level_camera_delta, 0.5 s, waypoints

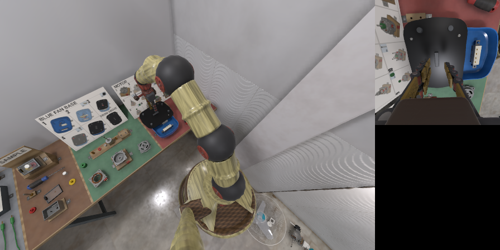R -247 749 571, 0 100 0, 65 0 -76, 36. Camera 1704, 0 87 50, 100 0 0

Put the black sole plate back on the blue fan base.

R500559502501499501492
